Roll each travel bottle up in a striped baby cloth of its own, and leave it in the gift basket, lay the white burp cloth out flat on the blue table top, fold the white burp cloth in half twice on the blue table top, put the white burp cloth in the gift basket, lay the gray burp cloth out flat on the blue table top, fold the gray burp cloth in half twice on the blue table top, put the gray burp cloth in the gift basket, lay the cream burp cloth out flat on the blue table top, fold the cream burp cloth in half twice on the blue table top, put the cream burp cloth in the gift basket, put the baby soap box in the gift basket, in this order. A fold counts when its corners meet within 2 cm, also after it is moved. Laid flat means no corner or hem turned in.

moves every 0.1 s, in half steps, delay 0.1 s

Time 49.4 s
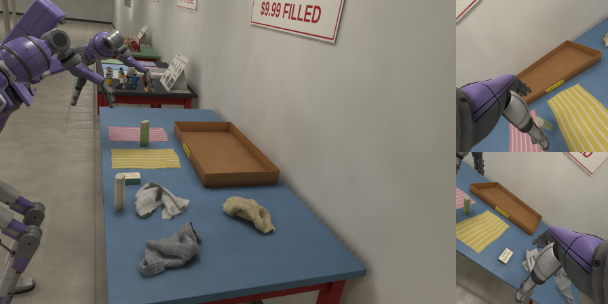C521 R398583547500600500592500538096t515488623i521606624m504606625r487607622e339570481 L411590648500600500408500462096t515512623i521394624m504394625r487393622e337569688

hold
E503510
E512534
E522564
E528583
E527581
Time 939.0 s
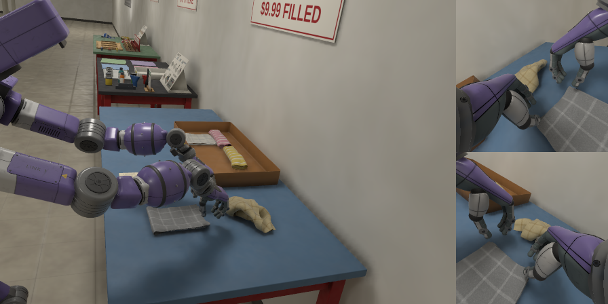C521 R507651507489598518581498558024t515527625i521566626m504566625r487567622e441603429 L497652535502598479400501494024t515473624i521434625m504433625r488433622e397612538

R483476472494506498500 L465476508506494502500t500502500i500498500m500498500r500498500
R481474470496506499500t500499500i500501500m500501500r500501500 L464474510506494502500
R481476472496504500500t500498500i500501500m500502500r500502500 L467476509506494502500t500502500i500499500m500499500
R484478475494504500500i500501500 L469478508m500499500r500499500
R487480478494504498500i500501500 L474480507504496501500i500499500r500499500
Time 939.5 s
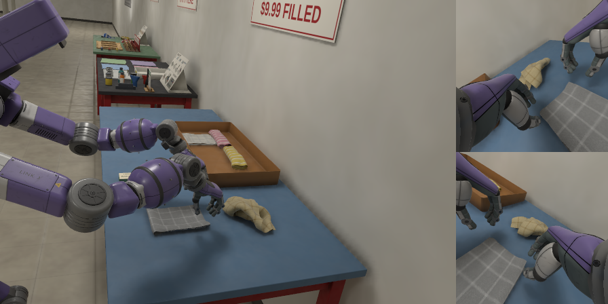C521 R502645499492599513584500554029t515525625i521569626m504569625r487570622e442603418 L488645538503599484401501489029t515475624i521431625m504431625r488430622e390617544

R489484483496504499500i500501500 L480486508
R492490488 L486490503501498503500
hold
hold
L500500500500500500500
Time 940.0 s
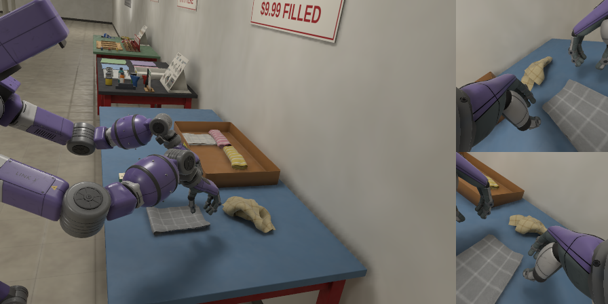C521 R501643496493599512585500552030t515524625i521570626m504570625r487570622e443603415 L484643539502599486401500487030t515476624i521430625m504430625r487430622e388618546

hold
hold
R492500499497498501500 L495500496501502503500
R484500496497494501500 L486500491501506503500
R476500495495490502500 L478500485502508505500e491500512
R469500493493488506500 L471502481501510509500
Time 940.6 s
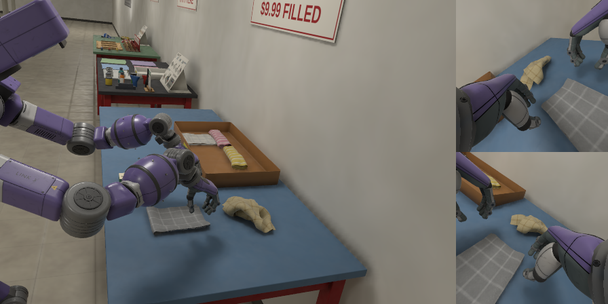C521 R498643496491599510583502555030t515524625i521570626m504570625r487570622e443603413 L482643537499599487401498490030t515476624i521430625m504430625r487430622e387618547

R460502494491486507500 L466502477502514511500
R454504492491484507500 L461504473502516511500
R450504492489482507500 L457504471504516512500
R450506492491482507500 L458506470504516512500
R452508493491482507500e502496490 L460506470502516511500
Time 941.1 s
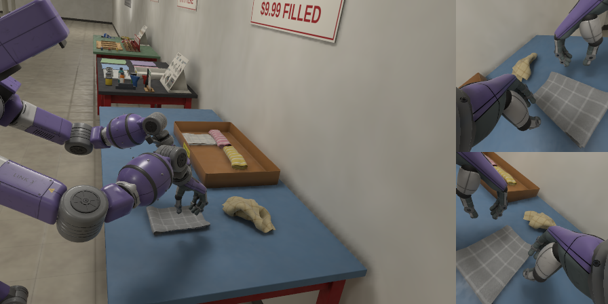C521 R487643494486599500575511565030t515524625i521570626m504570625r487570622e442604410 L472643531489599490401489502030t515476624i521430625m504430625r487430622e385619549

R452510493491484507500 L460510470502514511500
R453508495491486507500 L460512470503512510500
R451514495492488505500 L460514468501512509500
R452518497494492504500 L462518469500508506500
R454524498497494503500 L464524470500504504500
